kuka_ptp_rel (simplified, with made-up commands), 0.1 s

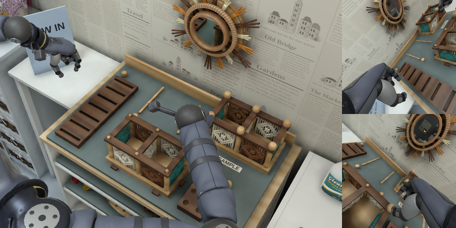R joints 82 52 -84 107 66 -60 41, 567 -165 974, -4 6 -100, 93 36 -1, 21, tips 15 22 124, 15 72 125, 7 43 74, -10 40 66, -21 39 60. L joints 97 75 -94 129 68 -63 45, 468 258 1017, 0 0 -100, -97 26 0, 21, tips 15 -22 125, 15 -72 126, 6 -43 74, -10 -40 66, -21 -39 60. Torso joints 692. Base. Camera -23 -618 1931, 48 43 -76, 68 -74 1

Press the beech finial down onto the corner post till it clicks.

R: PTP_REL {A1 0.09, A2 -0.39, A3 -0.21, A4 0.22, A5 -1.47, A6 -0.34, A7 0.45}
R: GRIP(21.4)
L: PTP_REL {A1 0.02, A2 -0.04, A3 0.01, A4 0.05, A5 -0.03, A6 -0.06, A7 0.08}
L: GRIP(20.7)
